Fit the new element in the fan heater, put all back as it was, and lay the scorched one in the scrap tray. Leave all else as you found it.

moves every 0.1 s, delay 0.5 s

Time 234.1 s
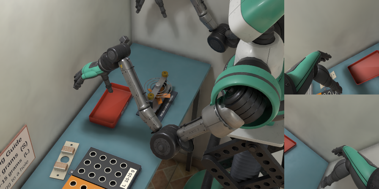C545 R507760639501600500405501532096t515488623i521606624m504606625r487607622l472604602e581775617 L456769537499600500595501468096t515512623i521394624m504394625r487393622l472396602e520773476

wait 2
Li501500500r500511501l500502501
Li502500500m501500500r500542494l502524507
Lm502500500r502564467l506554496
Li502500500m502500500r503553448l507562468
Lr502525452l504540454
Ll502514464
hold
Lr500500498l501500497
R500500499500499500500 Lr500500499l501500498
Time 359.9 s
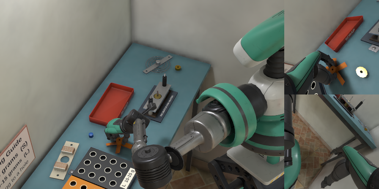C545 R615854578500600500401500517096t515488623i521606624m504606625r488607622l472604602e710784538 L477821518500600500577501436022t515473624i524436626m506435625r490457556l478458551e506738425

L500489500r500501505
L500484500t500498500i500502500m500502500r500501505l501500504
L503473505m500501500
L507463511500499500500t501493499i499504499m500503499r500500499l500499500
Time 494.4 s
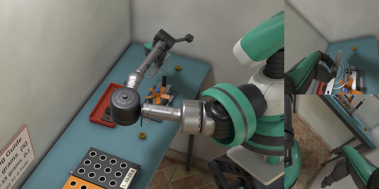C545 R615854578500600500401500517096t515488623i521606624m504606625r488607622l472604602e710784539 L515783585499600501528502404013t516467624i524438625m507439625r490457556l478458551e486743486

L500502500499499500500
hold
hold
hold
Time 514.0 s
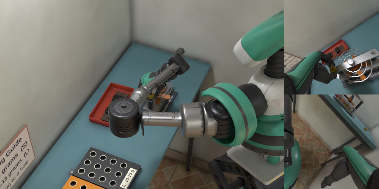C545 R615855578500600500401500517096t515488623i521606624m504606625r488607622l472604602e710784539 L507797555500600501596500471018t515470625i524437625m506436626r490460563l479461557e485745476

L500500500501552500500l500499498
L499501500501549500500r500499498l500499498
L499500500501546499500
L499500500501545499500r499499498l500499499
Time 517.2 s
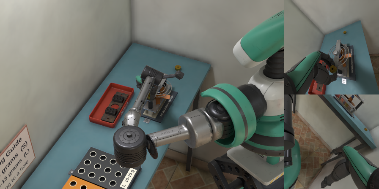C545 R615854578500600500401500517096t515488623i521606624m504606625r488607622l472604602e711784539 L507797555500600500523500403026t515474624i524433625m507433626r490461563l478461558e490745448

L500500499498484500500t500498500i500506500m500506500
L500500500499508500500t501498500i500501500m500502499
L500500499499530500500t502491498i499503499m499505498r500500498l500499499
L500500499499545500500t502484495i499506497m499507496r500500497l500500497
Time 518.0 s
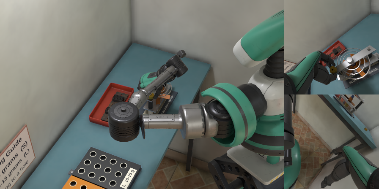C545 R615855578500600500401500517096t515488623i521606624m504606625r488607622l472604602e710784539 L507797555500600501589500454021t515473625i524437626m507437626r490460566l479461560e485745472

L500499500501545499500r500500497l500500498
L500500500500545500500r500500497l500500498e498498505
L500500500500545500500
L500500500500548500500t500483495i499510497r500499498l500499498
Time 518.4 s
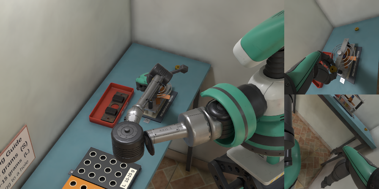C545 R615854578500600500401500517096t515488623i521606624m504606625r488607622l472604602e710784539 L507798555499600499534499406018t516470624i524436625m505438625r490460563l479461556e489745453

L500500500500552500500e490499533
L500500500500554500500
L500499500500554500500r500499499l500499499
L500499500500554499500
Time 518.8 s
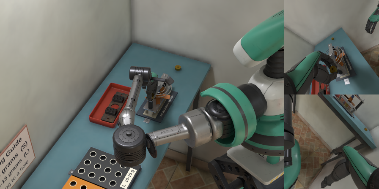C545 R615854578500600500401500517096t515488623i521606624m504606625r488607622l472604602e710784539 L507798555499600500466499406018t515471624i524437625m506438625r490460559l479460554e490745449

L500500500500554500500t500485495i498509497m500507497e499500549
L500499500500547500500t500493498i499504499m500503499
L500499500500535500500t500501500i500499500m500499500r500501501l500501501
L500500500500513501500t500501500
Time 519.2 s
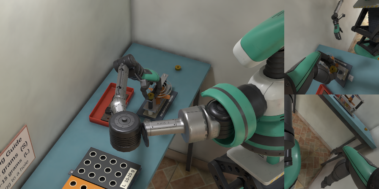C545 R615855578500600500401500517096t515488623i521606624m504606625r488607622l472604602e711784539 L507798555499600500410499456018t515470624i524437625m506438625r490459558l479459552e486745462

L500500499499489501500t500502500i500498500m500498500
L500500499499468501500t500502500i500498500m500498500e498498473
L500500499500454500500t500502500m500498500
L500499499500448500500
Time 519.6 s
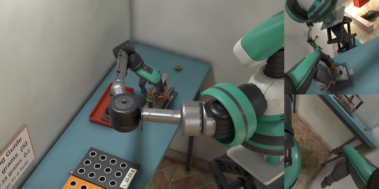C545 R615855578500600500401500517096t515488623i521606624m504606625r488607622l472604602e710784539 L507798555501600501404500527019t515471624i524436626m506438625r490459557l478459552e485745482

L500500499500446500500
L500500500501445500500t500499500
L501500500501445500500i500499500m500499500r500500502l500500502
L501499499501448500500r500500504l501501504
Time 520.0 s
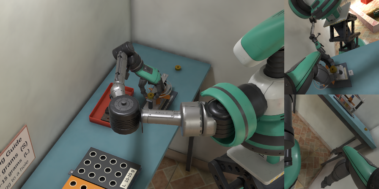C545 R615854578500600500401500517096t515488623i521606624m504606625r488607622l472604602e710784539 L507798555499600500400499502024t515474624i524434626m506435626r491460558l478460553e485746480

L501499500501452500500r500501504l500501503
L501499500501455500500i499500500m500499500
L501500500500455500500r500500502l500500502
L500500500500455500500r500500502
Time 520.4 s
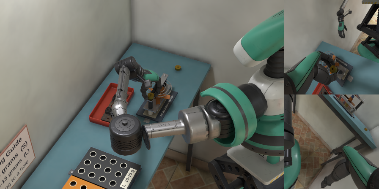C545 R615855578500600500401500517096t515488623i521606624m504606625r488607622l472604602e710784539 L507798555499600500429499429025t515474624i524433626m506434626r491460558l478460553e487746460

L500499501500453500500e494498517
L500499501500450500500t500501500r500500502l500500502
L500499501500447501500e487496542
L500500500500447501500t500499500i500503500m500502500r499499502l501500502
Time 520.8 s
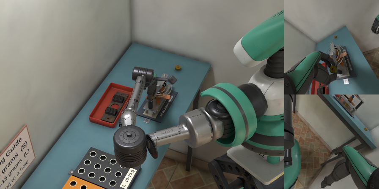C545 R615854578500600500401500517096t515488623i521606624m504606625r488607622l472604602e710784539 L507798555499600500493500400025t515473624i524432626m506433626r491461562l478461556e490745448

L500499500500455501500t500495500i500506500m500506500
L501499500499466501500i500506500
L501500499498480500500t500501500i500506500m500506500
L500500500t501496499i500504499m500502499
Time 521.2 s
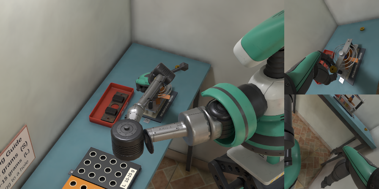C545 R615854578500600500401500517096t515488623i521606624m504606625r488607622l472604602e710784539 L507798555501600500561500420026t515474624i523432626m506433626r491460564l478461558e488745454

L500500499499499500500t502489497i499506498m500505497r500500497l500500498
Lt503481495i498508497m500507496
Li498509497l501500497
L500500500500509500500t503482495i498510497m500508497r500500497l501500497
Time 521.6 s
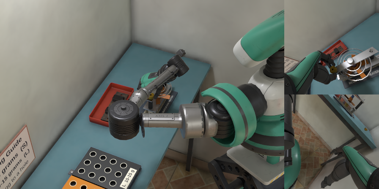C545 R615854578500600500401500517096t515488623i521606624m504606625r488607622l472604602e710784539 L507797555500600502594501465021t514472625i524436626m506436626r490460566l479461560e485744473

L500500500500521500500t502487497i499509497m500506498e501497477
L500501499500535500500r500500497l500500498
L500501500500546500500t501488496i499508497m500505498r500500497l500500498
L501501499500551500500t501486496l500500498
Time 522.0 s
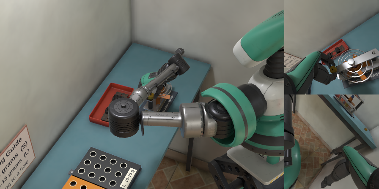C545 R615854578500600500401500517096t515488623i521606624m504606625r488607622l472604602e710784539 L507797555500600501596501471018t515471624i524437626m506438625r490460564l479460558e485745476

L501501499500552499500t501484495i498509497r500499497l500499498
L501501500500550499500t501483495i498511497m500507497l500499498
L500500500501547499500m500508497r500499498l500499498
L500500500501546499500r500499498l500499498
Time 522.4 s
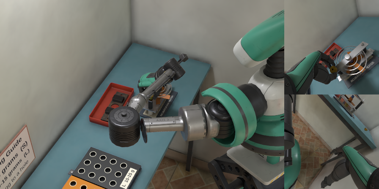C545 R615854578500600500401500517096t515488623i521606624m504606625r488607622l472604602e710784539 L507797555499600500577501437018t515471624i524437626m506438625r490460561l479460555e486744466

L500501500500545500500r500499499
L501501500500546500500e494498515
L500501499500549500500t502483495r500498499
L500501499500552500500
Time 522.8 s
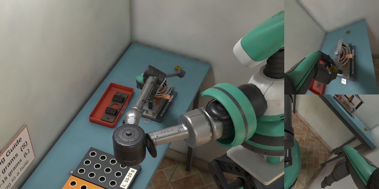C545 R615854578500600500401500517096t515488623i521606624m504606625r488607622l472604602e710784539 L507798555499600500513500401018t515470624i524437626m506438625r490459558l478459553e490745449

L501501500500554500500e490500543
L501500500500555500500
L500500499500555500500
L500500499499553500500t501486496i498509497m500505498
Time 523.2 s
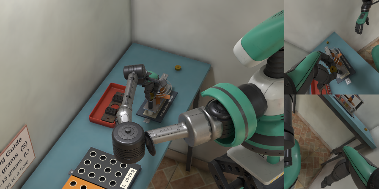C545 R615854578500600500401500517096t515488623i521606624m504606625r488607622l472604602e710784539 L507798555499600500447500415018t515470624i524437626m506438625r490458556l478458551e489745451

L500500499499544501500t500495499i499503499m500502499e502498540
L500500499500531501500t500501500i500499500m500499500
L500500499500508500500t500501500i500499500m500499500
L500501499499485500500t500502500i500498500m500498500
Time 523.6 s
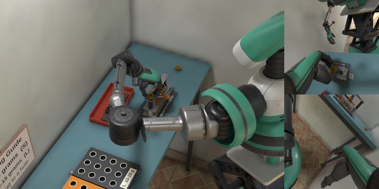C545 R615855578500600500401500517096t515488623i521606624m504606625r488607622l472604602e711785539 L507798555500600501402500479017t516470624i524437626m506438625r490457556l478458551e485745468

L500500499500465500500t500502500i500498500m500498500
L500500500500452500500i500497500m500497500e499498457
L500499500500446500500i500498500m500498500
L500499500501445500500t500499500i500499500
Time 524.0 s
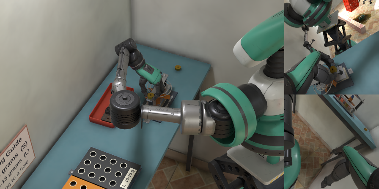C545 R615854578500600500401500517096t515488623i521606624m504606625r488607622l472604602e711784539 L507798555500600501406500534020t516472624i524436626m506437625r490457556l478458551e486745484

L500499499501445500500r500500501
L500499500501446500500i500499500m500499500r500501502l500501501
L501499500501449500500r500502506l501502505
L501499500501452500500i499500500
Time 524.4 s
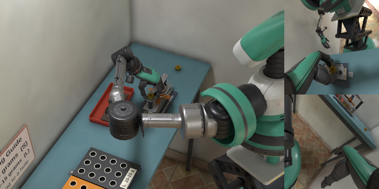C545 R615854578500600500401500517096t515488623i521606624m504606625r488607622l472604602e710784539 L507798555499600500402499479025t515474624i524433626m506434625r490457556l478458551e485745474

L501499500501454500500
L501499500500455500500r499500503l500500503
L500499501500455500500r500500502l500500503e497497506
L500499501501453500500r500500502l500500502
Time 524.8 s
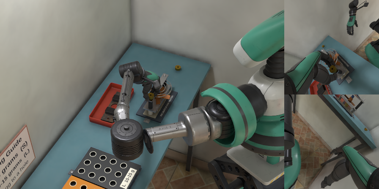C545 R615854578500600500401500517096t515488623i521606624m504606625r488607622l472604602e711784539 L507798555499600500447499415025t515473624i524432626m506433625r490457557l478459551e488745455

L500499501501451500500r500500502l500500502
L500500501500449500500
L500499501499448501500t500498500i500504500m500503500r500501502e489497556
L500499501499456501500t500495500i500507500m500505500l501500501
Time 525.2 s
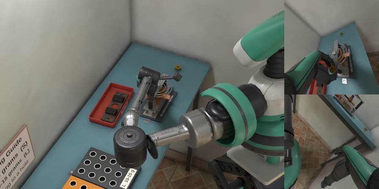C545 R615854578500600500401500517096t515488623i521606624m504606625r488607622l472604602e711784539 L507798555500600499513499401025t515473624i523432626m506433625r490459562l478461557e491745448

L500499500499469501500m500505500
L500500499499492500500t499500500m500505500
L500501499499515500500t501494498i499504498m500502498e501497485
L500501499499535500500t502487496i499507497m500505497r500500497l500500497
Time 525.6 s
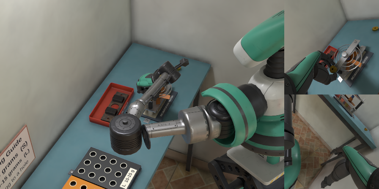C545 R615854578500600500401500517096t515488623i521606624m504606625r488607622l472604602e710784539 L507798555501600501576500436025t515473624i523433626m506433625r490459565l478461559e487744459

L501500499500547500500t502480494i499510497m500506497
L501500499500552500500i499510497r500500497
L501500499500553500500t501483495m500507498r500500497l501499498
L500500500500550499500r500500497l501499498
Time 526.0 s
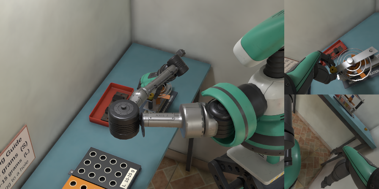C545 R615855578500600500401500517096t515488623i521606624m504606625r488607622l472604602e710784539 L507798555500600501592500461021t514473625i524437626m506437626r490460566l479461560e485744473

L500500500501547499500m500508497l501499498
L500500500501546499500r500500497l500500498
L500500500501545499500
L500500500501546500500r500499497l500500498
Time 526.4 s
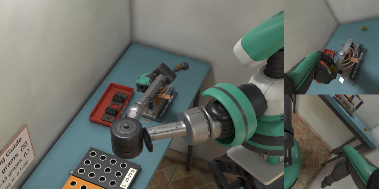C545 R615854578500600500401500517096t515488623i521606624m504606625r488607622l472604602e710784539 L507798555499600500555500416018t516470624i525437626m506437625r490460563l479461557e488744455

L500500500500549500500e491497526
L500500500500553500500l500499498
L500499500500554500500
L501500500500554500500r499499499
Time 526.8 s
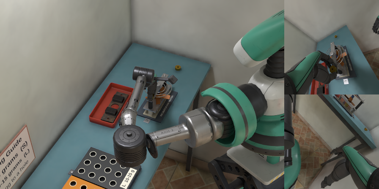C545 R615854578500600500401500517096t515488623i521606624m504606625r488607622l472604602e710784539 L507798555499600500478500402017t515470624i525438626m506437625r490460560l479460554e490745448

L501500500500554500500e496500549
L500499500500553500500t501488497i498508498m500505498
L500499500500543500500t500496499i499502499m500502499r501500500
L500499499500529500500t500501500i500499500m500499500
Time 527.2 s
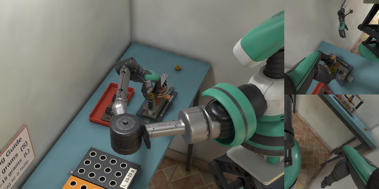C545 R615855578500600500401500517096t515488623i521606624m504606625r488607622l472604602e711784539 L507798555499600500424499436017t515470624i525438626m506437625r490459557l479459552e487744459

L500500499500505501500i500499500m500498500e501497505
L500500499500482501500t499501500i500498500m500498500
L500500499500463500500t500502500i500498500m500497500
L500501499500452500500i500498500
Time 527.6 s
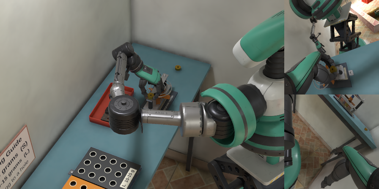C545 R615855578500600500401500517096t515488623i521606624m504606625r488607622l472604602e711785539 L507798555500600501402500519018t516470624i525437626m506437625r490458557l478459552e485745479

L500500500500447500500m500499500e502498452
L500499500500445500500i500498500r500501501l500500501
L500498500501445500500r499500503
L500498500501446500500t499500500i499499500r499501503l500502505
